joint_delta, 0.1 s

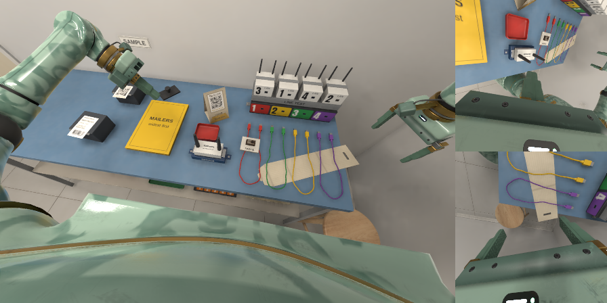R joints 69 70 -69 99 -134 109 -121, 437 -417 1053, 0 0 -100, 92 40 0, 110. L joints 53 56 -41 81 141 -111 50, 476 311 1083, -5 -64 -77, -6 -77 64, 0. Torso joints 433. Base. Camera 102 11 1453, 48 8 -87, 16 -99 0

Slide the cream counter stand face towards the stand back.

R513509498513504503503500 L507514496518507508503500 T475 B500500500
